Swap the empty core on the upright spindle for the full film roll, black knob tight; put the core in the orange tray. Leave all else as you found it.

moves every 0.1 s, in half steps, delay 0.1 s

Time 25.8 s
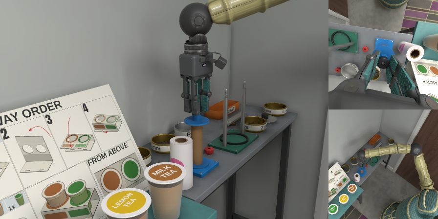C518 R521565463500600502433501426027e638478462

R498500496497390499500
R497500497497390499500e505548548
R497500497498388501500
R497500497496388502500e504548542
R498500496496390502500
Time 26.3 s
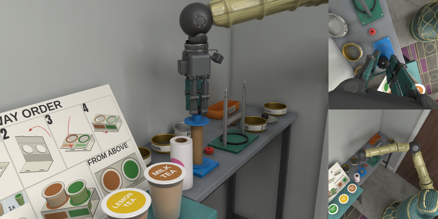C518 R521565463500600501530501405027e639489475

R498500496498390501500e502548536
R498498496498390501500
R497498497498392501500e496544528
R498498496498394501500
R498498496498394501500e496538521
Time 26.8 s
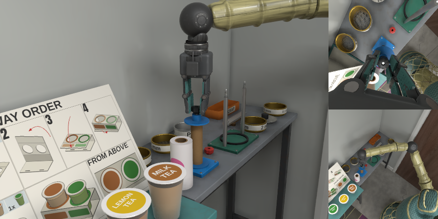C518 R521565463500600500597500477027e640501483

R498498496497394499500e493542520
R498498496497396499500
R498498496498396501500e492536516
R498498496498394501500
R498498496498394501500e493534514
